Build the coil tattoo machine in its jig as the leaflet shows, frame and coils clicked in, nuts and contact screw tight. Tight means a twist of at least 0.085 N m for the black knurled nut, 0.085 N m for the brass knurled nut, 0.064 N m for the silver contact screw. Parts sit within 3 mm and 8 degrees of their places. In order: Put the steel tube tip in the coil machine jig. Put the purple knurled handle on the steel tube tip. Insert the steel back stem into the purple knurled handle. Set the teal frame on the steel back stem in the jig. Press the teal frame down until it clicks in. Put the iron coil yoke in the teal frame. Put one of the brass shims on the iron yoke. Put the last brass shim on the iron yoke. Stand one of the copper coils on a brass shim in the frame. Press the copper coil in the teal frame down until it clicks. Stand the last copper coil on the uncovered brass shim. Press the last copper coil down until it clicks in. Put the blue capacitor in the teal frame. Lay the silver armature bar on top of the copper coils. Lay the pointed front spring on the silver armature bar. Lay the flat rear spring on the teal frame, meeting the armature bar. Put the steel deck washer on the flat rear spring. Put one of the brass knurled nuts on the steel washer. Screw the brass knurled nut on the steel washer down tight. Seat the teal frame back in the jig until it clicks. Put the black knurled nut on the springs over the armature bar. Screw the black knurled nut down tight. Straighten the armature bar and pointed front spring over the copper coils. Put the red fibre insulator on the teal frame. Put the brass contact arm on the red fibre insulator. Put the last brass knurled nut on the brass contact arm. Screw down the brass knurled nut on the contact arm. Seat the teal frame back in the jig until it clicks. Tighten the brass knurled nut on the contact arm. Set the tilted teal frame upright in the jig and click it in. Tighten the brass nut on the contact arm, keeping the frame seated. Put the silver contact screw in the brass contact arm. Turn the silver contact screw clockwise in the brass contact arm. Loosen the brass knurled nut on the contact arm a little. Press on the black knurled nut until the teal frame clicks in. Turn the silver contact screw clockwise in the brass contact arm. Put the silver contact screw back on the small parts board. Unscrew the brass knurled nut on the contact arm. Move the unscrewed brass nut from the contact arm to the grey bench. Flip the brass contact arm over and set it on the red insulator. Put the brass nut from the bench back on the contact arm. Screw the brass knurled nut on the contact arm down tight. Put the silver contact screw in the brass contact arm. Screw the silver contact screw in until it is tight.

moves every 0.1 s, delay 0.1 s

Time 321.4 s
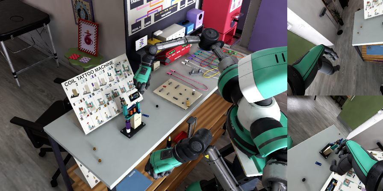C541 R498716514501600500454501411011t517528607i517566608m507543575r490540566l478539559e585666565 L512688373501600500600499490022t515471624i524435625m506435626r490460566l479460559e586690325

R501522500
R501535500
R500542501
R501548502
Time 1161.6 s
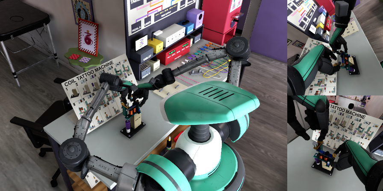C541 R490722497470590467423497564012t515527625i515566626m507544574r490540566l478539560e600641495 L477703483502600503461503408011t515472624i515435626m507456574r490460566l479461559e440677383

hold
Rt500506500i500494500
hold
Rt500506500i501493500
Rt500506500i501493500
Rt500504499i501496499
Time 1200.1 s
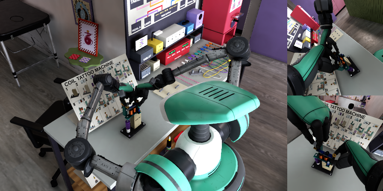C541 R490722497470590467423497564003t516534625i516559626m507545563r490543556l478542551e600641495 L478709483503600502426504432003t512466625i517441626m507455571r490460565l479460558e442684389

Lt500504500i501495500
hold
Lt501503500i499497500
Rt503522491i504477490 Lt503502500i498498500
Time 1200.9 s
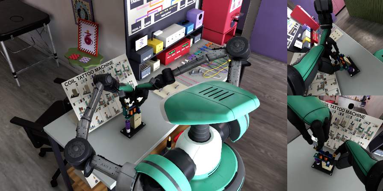C541 R490722498470590467423497564003t516534624i516559626m507545563r490543556l478542551e600641495 L477710483503600502426504432010t516470625i516436626m507455571r490460565l479460558e442684389

Lt500489498i501511498
Lt498490498
Li501509498
Lt498492498
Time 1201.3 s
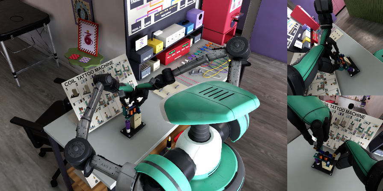C541 R490722498470590467423497564003t516534624i516559626m507545563r490543556l478542551e600641495 L477709483503600502426504432003t515466625i515440626m507455571r490460565l479460558e442684389

hold
hold
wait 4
Lt502492498i501508498
Lt502497499i501503499
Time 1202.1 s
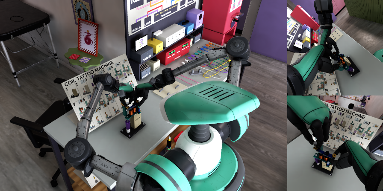C541 R490722498470590467423497564003t516534624i516559626m507545563r490543556l478542551e600641495 L477709483503600502426504432003t514466625i516440626m507455571r490460565l479460558e442684389

Lt501503500i500497500
Lt500505500i500495500
hold
hold
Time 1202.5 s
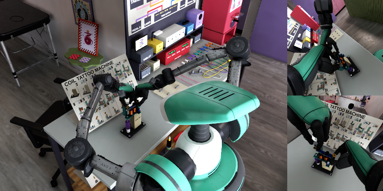C541 R490722498470590467423497564003t516534624i516559626m507545563r490543556l478542551e600641495 L477710483503600502426504432009t515469625i516437626m507455572r490460565l479460558e442684389

hold
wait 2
Lm500501501r500500501l500501501
Lm499501503
Lt500496500i500504500r500500501l500501502
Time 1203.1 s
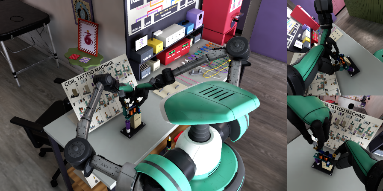C541 R490722498470590467423497564003t516534624i516559626m507545563r490543556l478542551e600641495 L477710483503600502426504432011t515471625i516435626m507456572r490460565l479461558e442684389

L500499499t500494500i500507500
Lt500494500i500507500
Li500506500
L500499500t501495498i501507497m500500499l500500499
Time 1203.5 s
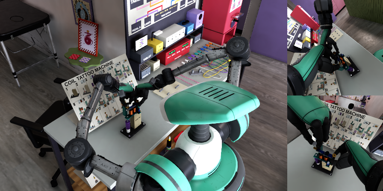C541 R490722498470590467423497564003t516534624i516559626m507545563r490543556l478542551e600641495 L477709483503600502426504432005t515468625i515440627m506456574r490460566l479461560e442684389

Lt501490497i502511496m500500497r500500498l501499498
Lt501487496i502513495r500500497l501500497
Lt502486496i502511496m500500497r500500497l501499497
Lm500500497r500500497
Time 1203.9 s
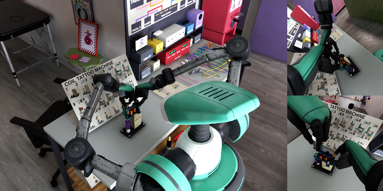C541 R490722498470590467423497564003t516534624i516559626m507545563r490543556l478542551e600641495 L477709483503600502426504432004t514467625i516442626m506456572r490460564l479461557e442684389

Lt502487496m500500497r500500497l501500498
Lm500500497l500500498
Lt502488496m500500497r500500497l500500498
L500499499
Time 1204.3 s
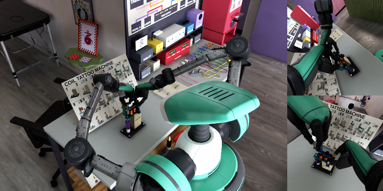C541 R490722498470590467423497564003t516534624i516559626m507545563r490543556l478542551e600641495 L477709483503600502426504432003t514467624i516441626m506456568r490460561l479460555e442684389

L500497499m500500497r500499497l500499498
hold
L500498500m500500497r500499498l500499498
hold
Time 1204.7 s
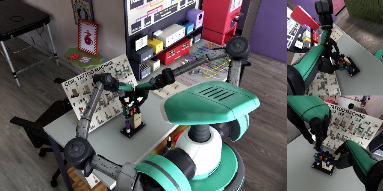C541 R490722498470590467423497564003t516534624i516559626m507545563r490543556l478542551e600641495 L477709483503600502426504432003t514467624i516441626m506455565r490459558l478459552e442684389

hold
L500499500500494500500m500499499r500499499l500499499
L500499500500488500500
L500498499500484500500e495492488
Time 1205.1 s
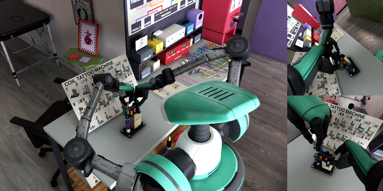C541 R490722498470590467423497564003t516534624i516559626m507545563r490543556l478542551e600641495 L477709483503600502430504429004t514467624i516441626m506455563r490458556l478458551e442684389

L500499499500484500500
Rt504522492 L500499499500484500500
L500499500500484500500
L500498500500484500500
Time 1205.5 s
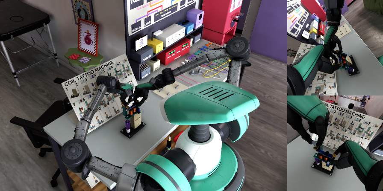C541 R490722498470590467423497564003t516534624i516559626m507545563r490543556l478542551e600641495 L477708483502600502447503415004t514467624i516441626m506454563r490458556l478458551e441681385

L500498499500485500500
L500499499500490500500
hold
hold
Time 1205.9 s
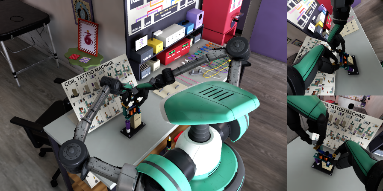C541 R490722498470590467423497564003t516534624i516559626m507545563r490543556l478542551e600641495 L477708483502600503463503407004t514467624i516441626m506454563r490458556l478458551e440679382

hold
L500500499500503500500
L500500499500507500500t503488496r499499500
L500500500500510500500
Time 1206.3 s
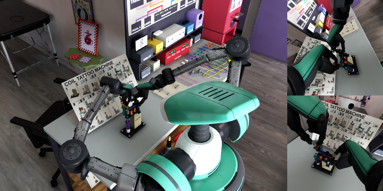C541 R490722498470590467423497564003t516534624i516559626m507545563r490543556l478542551e600641495 L477708483502600503461503408004t514467624i516441626m506454563r490458556l478458551e440679382

L501500500500511500500
L500501500500511500500
L500501499500511500500
L500500499500511500500
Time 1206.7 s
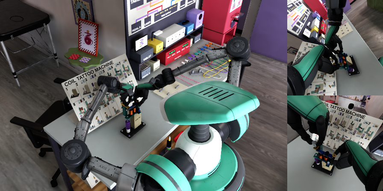C541 R490722498470590467423497564003t516534624i516559626m507545563r490543556l478542551e600641495 L477708483502600502447503415004t516467624i516441626m506454563r489457556l478458551e440681384

L501500499500511500500e502501505
L500500500500511500500
L500500500500511500500
L500501499500511500500
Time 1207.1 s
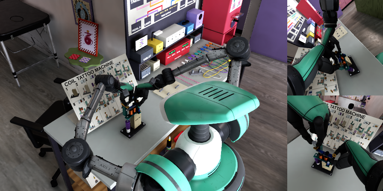C541 R490722498470590467423497564003t516534624i516559626m507545563r490543556l478542551e600641495 L477708483503600502435503424004t516467624i516441626m506454563r489457556l478458551e441682387

L500500499500511500500
L500500500500511500500
L501501500500511500500
L500501500500509500500
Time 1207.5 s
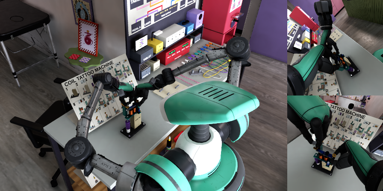C541 R490722498470590467423497564003t516534624i516559626m507545563r490543556l478542551e600641495 L478709483503600502424503435004t516467624i516441626m506454563r489457556l478458551e443684390

hold
L500499499
hold
hold
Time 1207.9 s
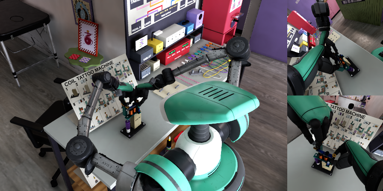C541 R490722498470590467423497564003t516534624i516559626m507545563r490543556l478542551e600641495 L478709483503600501420503440004t516467624i516441626m506454563r489457556l478458551e444684392

L500500500500505501500
L500500500500511501500
L501500500500514500500
L501499499500513500500
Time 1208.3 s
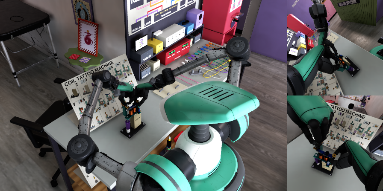C541 R490722498470590467423497564003t516534624i516559626m507545563r490543556l478542551e600641495 L478709483503600501413503450004t516467624i516441626m506454563r489457556l478458551e445685394

L500499499500513500500
L500499499500512500500e506496509
L500500500500508500500
hold
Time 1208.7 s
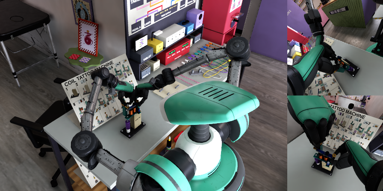C541 R490722498470590467423497564003t516534625i516559626m507545563r490543556l478542551e600641495 L478709483503600501407503463004t516467624i516441626m506454563r489457556l478458551e447684397

hold
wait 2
L500499499
hold
hold
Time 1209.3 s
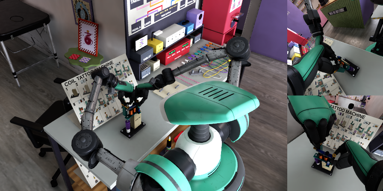C541 R490722498470590467423497564003t516534624i516559626m507545563r490543556l478542551e600641495 L478709483503600500407503464004t516467624i516441626m506454563r489457556l478458551e447684398

hold
hold
L500499500t501488497
hold
L500498499
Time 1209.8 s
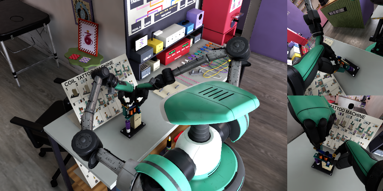C541 R490722498470590467423497564003t516534624i516559626m507545563r490543556l478542551e600641495 L478709483503600500407503464004t516467624i516441626m506454563r489457556l478458551e447684398

hold
hold
hold
L501500500500494500500
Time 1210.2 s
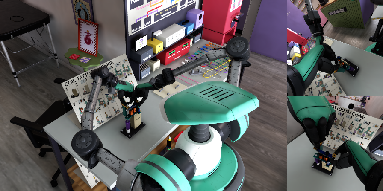C541 R490722498470590467423497564003t516534624i516559626m507545563r490543556l478542551e600641495 L477708483503600500407503464004t515467624i516441626m506454563r489457556l478458551e447684398

L500500500500487500500
L500500499500483500500
L500499499500482500500
L500499500500483499500
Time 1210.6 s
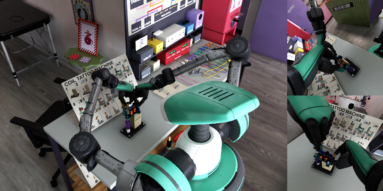C541 R490722498470590467423497564003t516534624i516559626m507545563r490543556l478542551e600641495 L477709483503600501413503451004t515467624i516441626m506454563r489457556l478458551e445684395

L500500500500483499500
L500500499500483500500
L500500499500482500500e494493486
L500499499501482500500
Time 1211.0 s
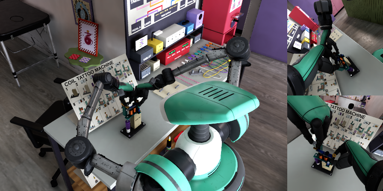C541 R490722498470590467423497564003t516534625i516559626m507545563r490543556l478542551e600641495 L478709483503600501429503430004t515467624i516441626m506454563r489457556l478458551e442683388

L500500500501483500500
L500500500500483500500
L500500500500483500500
L500499500500483500500
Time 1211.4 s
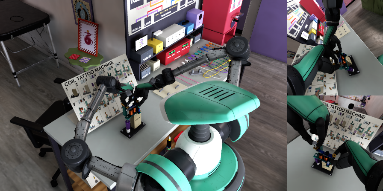C541 R490722498470590467423497564003t516534624i516559626m507545563r490543556l478542551e600641495 L477709483503600502446503416004t515467624i516441626m506454563r489457556l478458551e441681385

L500500499500484500500
L500500499500490500500
hold
hold
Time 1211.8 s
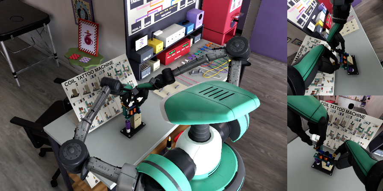C541 R490722498470590467423497564003t516534624i516559626m507545563r490543556l478542551e600641495 L477709483502600502464503407004t515467624i516441626m506454563r489457556l478458551e440679382

hold
hold
L500500500500499500500
L500501500
hold
